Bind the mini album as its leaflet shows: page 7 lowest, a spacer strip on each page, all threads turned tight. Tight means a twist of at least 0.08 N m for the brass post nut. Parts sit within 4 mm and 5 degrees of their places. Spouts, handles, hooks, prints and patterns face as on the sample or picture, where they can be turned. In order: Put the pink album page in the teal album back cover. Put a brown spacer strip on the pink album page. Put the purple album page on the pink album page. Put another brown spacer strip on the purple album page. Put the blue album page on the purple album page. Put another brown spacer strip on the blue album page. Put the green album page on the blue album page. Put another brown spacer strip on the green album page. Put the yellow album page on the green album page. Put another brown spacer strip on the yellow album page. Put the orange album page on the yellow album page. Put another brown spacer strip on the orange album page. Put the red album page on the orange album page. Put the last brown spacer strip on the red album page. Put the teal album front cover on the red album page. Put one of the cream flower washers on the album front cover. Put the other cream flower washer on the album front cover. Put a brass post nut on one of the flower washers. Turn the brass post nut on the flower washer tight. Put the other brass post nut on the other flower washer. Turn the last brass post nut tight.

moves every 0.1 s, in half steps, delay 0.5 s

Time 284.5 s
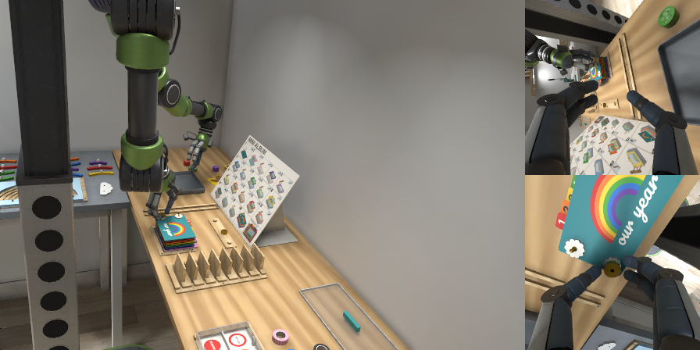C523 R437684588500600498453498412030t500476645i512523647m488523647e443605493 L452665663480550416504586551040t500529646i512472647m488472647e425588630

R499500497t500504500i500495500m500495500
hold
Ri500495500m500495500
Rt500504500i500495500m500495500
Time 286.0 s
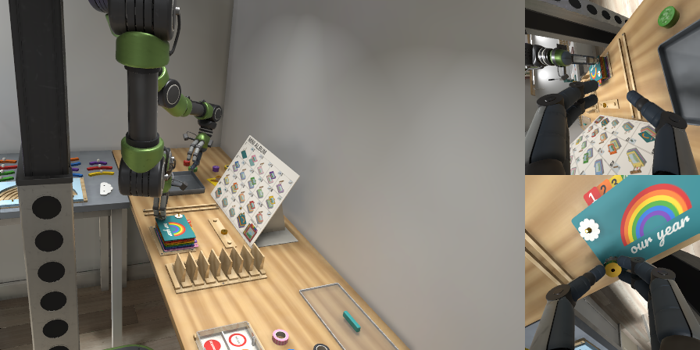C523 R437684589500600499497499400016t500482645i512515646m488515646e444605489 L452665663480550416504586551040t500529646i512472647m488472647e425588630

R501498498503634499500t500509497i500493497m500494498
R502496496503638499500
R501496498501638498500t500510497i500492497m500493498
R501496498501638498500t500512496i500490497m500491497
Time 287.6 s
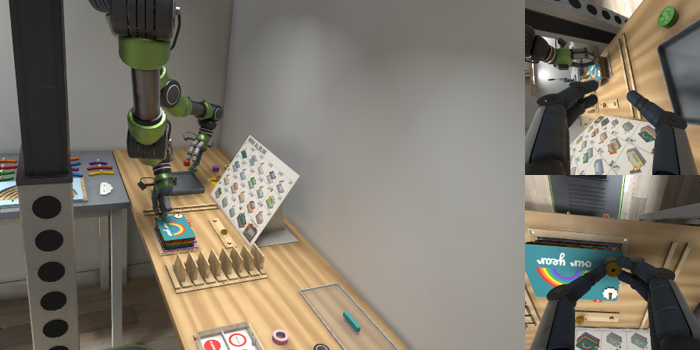C523 R437684588499600501452499588014t500483644i512514646m488514646e439595524 L452665663480550416504586551040t500529646i512472647m488472647e425588630

R497498497499640502500
R497498497502638501500
R499498497502638501500
R499498497502638501500
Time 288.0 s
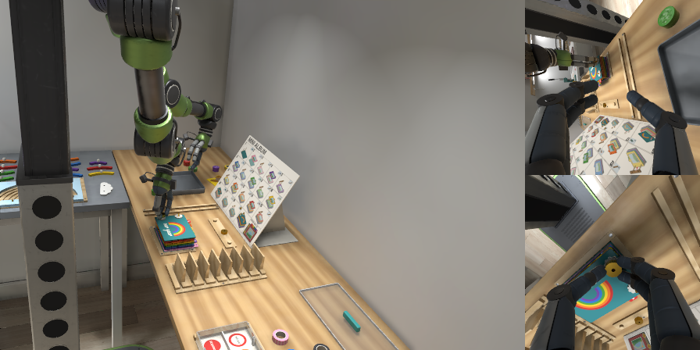C523 R437684588501600501530499595014t500483644i512514646m488514646e444595525 L452665663480550416504586551040t500529646i512472647m488472647e425589630

R499498497502640501500
R499498497503638499500
R499500497503638499500
R501498498503636499500
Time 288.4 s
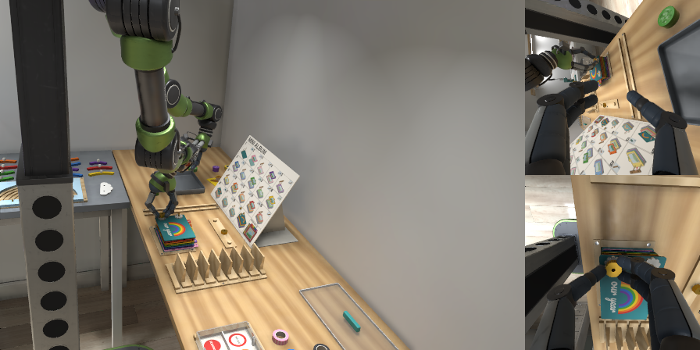C523 R437684588501600500590499543014t500483644i512514646m488514646e447599515 L452665663480550416504586551040t500529646i512472647m488472647e425589630

R501498498503628499500
R501498498503616499500
R500498500503598497500t500508497i500493497m500494498
R500498500503562497500t500502499i500498499m500499499
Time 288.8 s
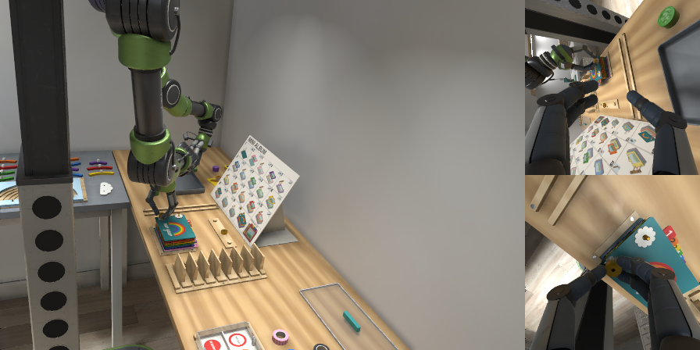C523 R437684589500600499593499464014t500483644i512514646m488514646e447603500 L452665663480550416504586551040t500529646i512472647m488472647e425588630

R500498500503528497500t500499500i500501500m500501500
Rt500498500i500502500m500502500
Rt500497500i500503500m500503500
Rt500495500i500507500m500506500
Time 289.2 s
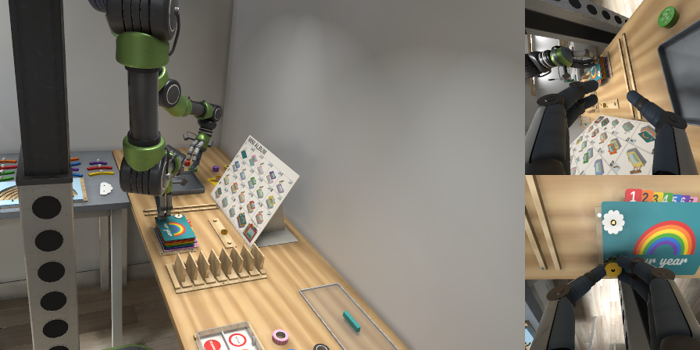C523 R437684589500600498543498410014t500483644i512514646m488514646e445605490 L452665663480550416504586551040t500529646i512472647m488472647e425588630

Rt500495500i500508500m500507500
Rt500497501i500505500
R500500496500498500500
R500500496500476500500
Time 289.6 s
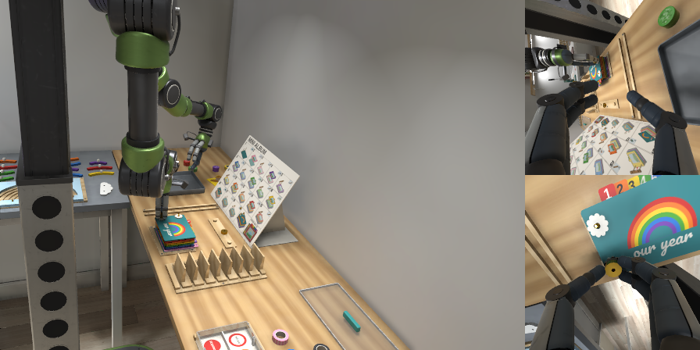C523 R437684589500600499517499402018t500481645i512516647m488516646e445605489 L452665663480550416504586551040t500529646i512472647m488472647e425588630

R500500496500444500500
R499498497500414500500
R497498497500390500500
R498498499502376501500
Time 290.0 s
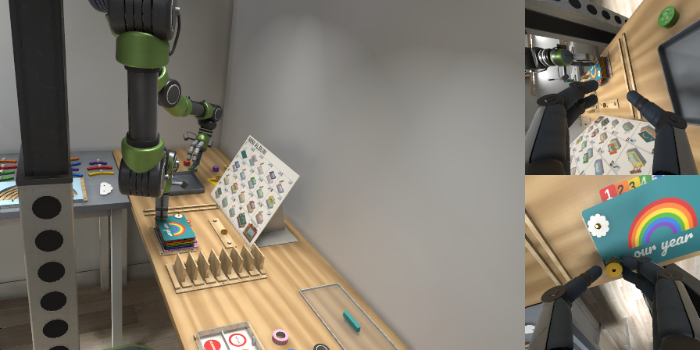C523 R437684589500600499517499402029t500476645i512523647m488522646e445605489 L452665663480550416504586551040t500529646i512472647m488472647e425588630

R498500499501366503500
R497498501501362503500
R498496499499360502500
R499496497499362502500
